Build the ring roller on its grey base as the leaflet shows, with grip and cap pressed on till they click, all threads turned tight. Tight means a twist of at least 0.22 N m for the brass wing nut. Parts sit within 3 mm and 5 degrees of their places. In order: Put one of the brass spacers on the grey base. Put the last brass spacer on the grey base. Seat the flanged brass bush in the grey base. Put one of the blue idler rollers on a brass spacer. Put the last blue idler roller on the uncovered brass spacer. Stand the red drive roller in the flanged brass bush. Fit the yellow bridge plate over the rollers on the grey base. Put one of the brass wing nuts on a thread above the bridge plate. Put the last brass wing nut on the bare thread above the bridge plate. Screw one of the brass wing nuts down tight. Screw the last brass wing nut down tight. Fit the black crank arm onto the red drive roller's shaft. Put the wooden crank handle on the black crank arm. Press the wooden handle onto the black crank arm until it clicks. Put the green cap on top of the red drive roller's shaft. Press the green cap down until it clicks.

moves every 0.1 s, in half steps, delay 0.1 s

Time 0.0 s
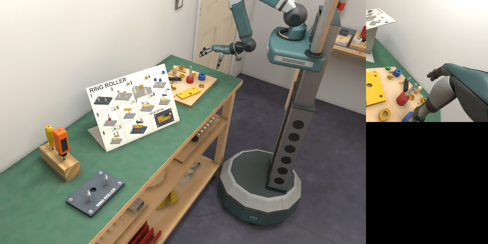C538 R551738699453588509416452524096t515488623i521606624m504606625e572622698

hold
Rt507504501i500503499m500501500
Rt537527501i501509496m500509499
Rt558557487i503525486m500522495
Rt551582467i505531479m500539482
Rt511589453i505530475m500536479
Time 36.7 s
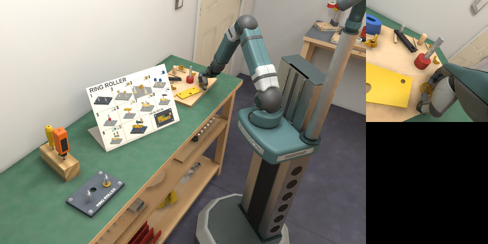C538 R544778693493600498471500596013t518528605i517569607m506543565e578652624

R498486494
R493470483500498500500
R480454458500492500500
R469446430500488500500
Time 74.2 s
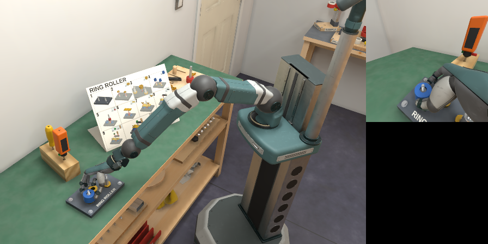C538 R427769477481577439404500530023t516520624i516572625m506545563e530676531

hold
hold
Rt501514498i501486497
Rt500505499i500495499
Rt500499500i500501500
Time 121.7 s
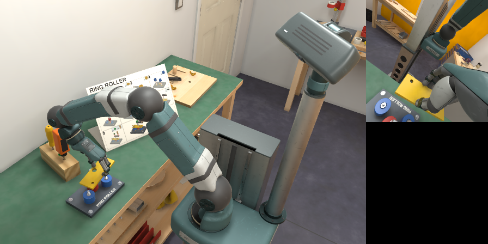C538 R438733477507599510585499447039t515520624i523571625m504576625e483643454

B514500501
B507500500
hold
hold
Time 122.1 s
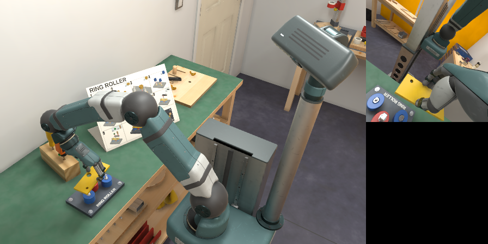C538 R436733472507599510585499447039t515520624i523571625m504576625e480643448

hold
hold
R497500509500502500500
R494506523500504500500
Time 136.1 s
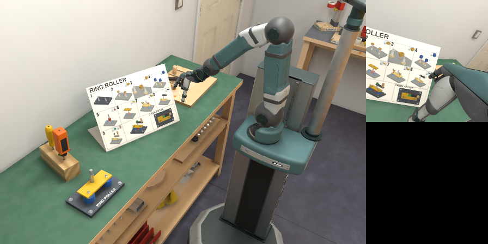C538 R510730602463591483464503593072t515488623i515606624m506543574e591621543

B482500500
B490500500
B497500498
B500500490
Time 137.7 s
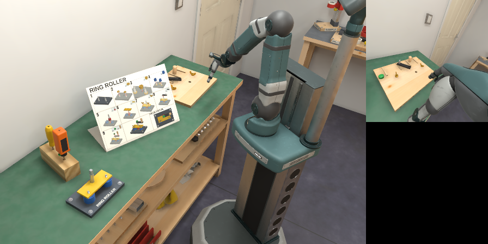C538 R550730648459591503513503599072t515488623i515606624m506543574e594621558

B500500464
B500500478
R500500500 B500500491
hold
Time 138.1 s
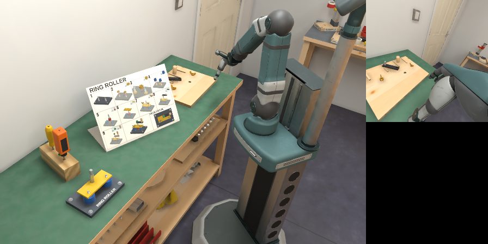C538 R559730654460591507523503597072t515488623i515606624m506543574e594621560

R500500500
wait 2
R495506514t500517502i500488502
R488514532
R480528555501500502500t500515501i500487501
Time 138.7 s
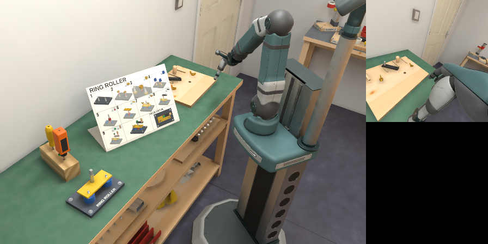C538 R558730655460591507523503597067t515491624i515603625m506543574e594622562

R473536576t500510500i500489500
R467544592501502504500t500511500i500489500
R461548602t500513500i500489500
R461550608503502503500t500511500i500489500
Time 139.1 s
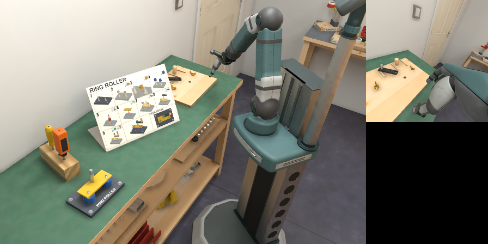C538 R552737670458591507523503597040t515509625i515586626m506543574e588626580

R462550607503502503500t500509500i500489500
R462550607503502503500t500509500i500488500
R461550608503502503500t501510498i501488498m500500499
R461550608503502503500t500502500i500495500m500501500
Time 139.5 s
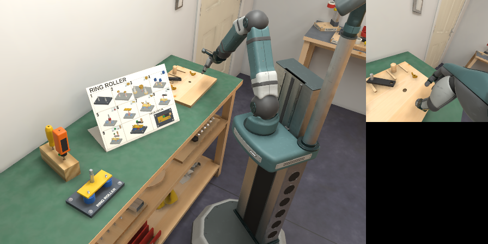C538 R543749694457590508524503597021t515522625i515573626m506543574e581639602

R462550605503502503500t501511497i501487497m500500499
R468548596503502503500t502525492i503475491m500500497
R472546580503502503500t499499500i499503500m500500501
R481538553503502503500
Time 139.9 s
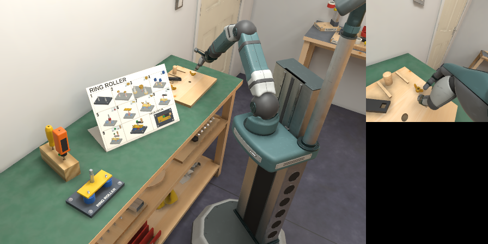C538 R535760716455589508525503597000t516535622i516556622m506544573e575658618

R491530529m500500502
R497516513
hold
hold
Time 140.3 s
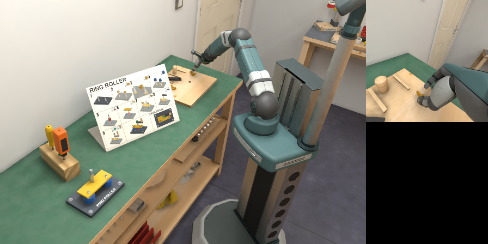C538 R532766724454588510526503597014t515527624i515567625m506544574e573667623

hold
hold
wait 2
R499512498
R498526499
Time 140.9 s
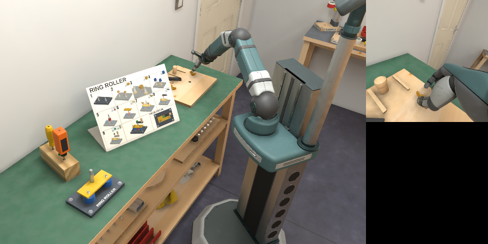C538 R532766724454588510526502597014t515526624i515568625m506544574e573667623

R498532501
R498530501
R499520498
hold
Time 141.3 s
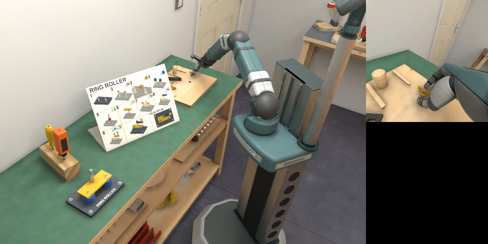C538 R532773724454588510526503597014t515526624i515568625m506544574e573671625

hold
Rt500504500i500497500
hold
Rt500504500i500496500
Rt500504500i500496500
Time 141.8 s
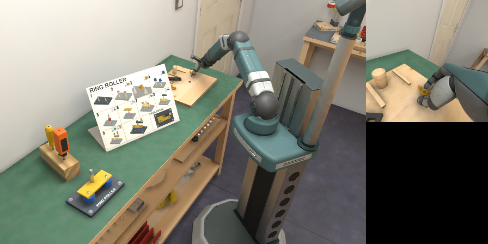C538 R532773724454588510526503597011t515529624i515566625m506544574e573672625

R500500500
Rt500503500i500496500
Rt500503500i500496500
Rt500499500i500496500
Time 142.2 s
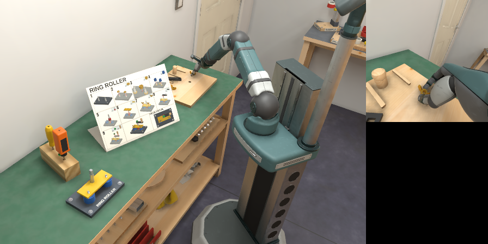C538 R532773724454588510526503597006t515532624i515563625m506544574e573672625

Rt501502499i501498499
Rt501507498i501494498m500500497
Rt501510497i501493497
Rt500506499i500497499m500500497
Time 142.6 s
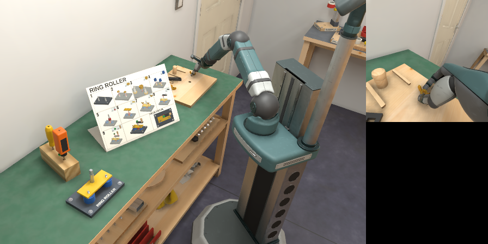C538 R532773724454588510526503597005t515532624i516561625m506544574e573672625

Rt500503499m500500497
Rm500500497
Rm500500497
Rm500500497
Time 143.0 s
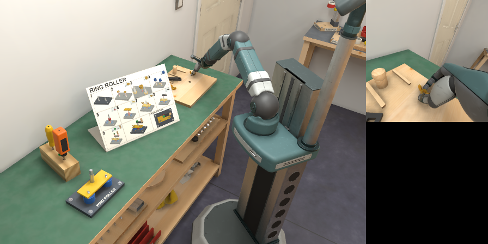C538 R532773724454588510526503597005t515533624i515561625m506544570e573672625

hold
hold
R498484492
R497468480500498500500
R491458451500496500500
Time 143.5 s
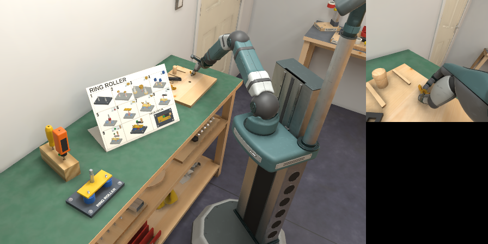C538 R531772723454588510526503597005t515533624i515561625m507544567e573671625

R485458419500494500500
R482456393500492500500t500504499
R482458379499490498500t500505499i500495499
R487458373498488499500t500507499i501494499m500500498
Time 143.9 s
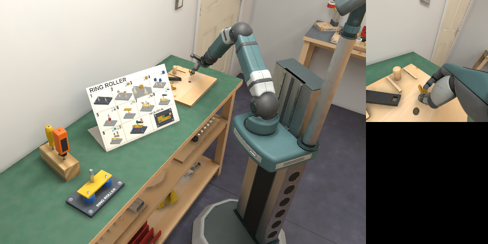C538 R529763707453588508521502598005t515533624i515561625m507544567e573656615

R489460373498490501500i501493498
R487460373498488501500t501508498i501492498m500501497
R482460372498486499500t501509497i501491497
R476462372500484500500
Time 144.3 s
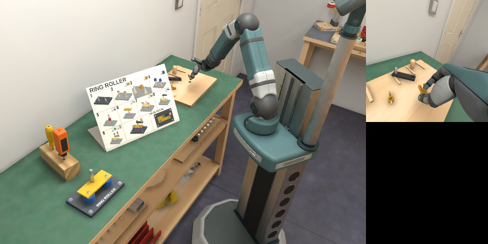C538 R527754680453588505514502599004t515533624i516561625m507544565e574640599

R470464373500482500500t501510497i502490497m500500499
R464466373498480499500
R460466374498478499500
R454468376498474501500
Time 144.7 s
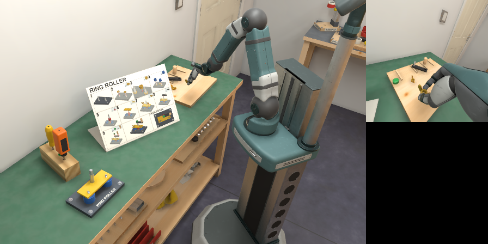C538 R522746653453588499501502600004t515534624i516560625m507545563e577629582

R448472375498472501500
R444474376498470501500
R442476375498468501500
R439478373498466501500
